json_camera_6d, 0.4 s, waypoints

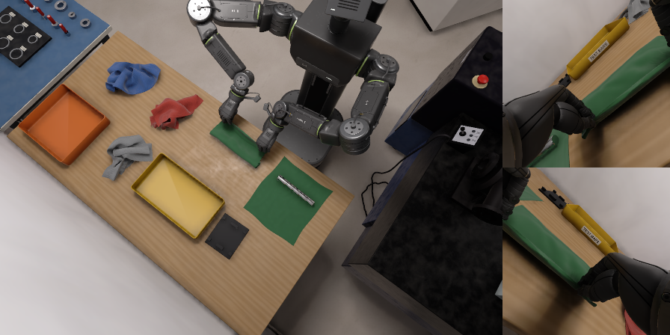R -92 -196 1340, -8 39 92, -62 70 -35, 0, tips 13 35 105, 19 42 106, 2 41 106, -11 38 102, -24 40 92. L 42 -87 1307, -8 39 92, 62 -70 35, 0, tips 13 -35 105, 19 -43 106, 3 -39 106, -11 -38 102, -24 -40 92. Base. Camera 2095, 0 -28 -96
{"right": {"position": [-0.092, -0.196, 1.340], "rotation": [0.784, 0.594, -0.180, -0.615, 0.704, -0.354], "gripper": 0.000, "thumb": [0.013, 0.035, 0.105], "index": [0.019, 0.042, 0.106], "middle": [0.002, 0.041, 0.106], "ring": [-0.011, 0.038, 0.102], "little": [-0.024, 0.040, 0.092]}, "left": {"position": [0.042, -0.087, 1.307], "rotation": [-0.782, -0.597, 0.181, 0.618, -0.702, 0.353], "gripper": 0.000, "thumb": [0.013, -0.035, 0.105], "index": [0.019, -0.043, 0.106], "middle": [0.003, -0.039, 0.106], "ring": [-0.011, -0.038, 0.102], "little": [-0.024, -0.040, 0.092]}, "base": [0.000, 0.000, 0.000]}

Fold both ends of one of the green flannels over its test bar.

{"right": {"position": [-0.091, -0.192, 1.363], "rotation": [0.784, 0.595, -0.179, -0.615, 0.705, -0.354], "gripper": 0.000, "thumb": [0.018, 0.073, 0.080], "index": [0.015, 0.019, 0.093], "middle": [0.005, 0.029, 0.098], "ring": [-0.011, 0.038, 0.102], "little": [-0.023, 0.041, 0.092]}, "left": {"position": [0.044, -0.083, 1.330], "rotation": [-0.782, -0.597, 0.181, 0.618, -0.702, 0.353], "gripper": 0.000, "thumb": [0.019, -0.073, 0.080], "index": [0.014, -0.018, 0.092], "middle": [0.005, -0.029, 0.099], "ring": [-0.011, -0.039, 0.102], "little": [-0.024, -0.041, 0.092]}, "base": [0.000, 0.000, 0.000]}
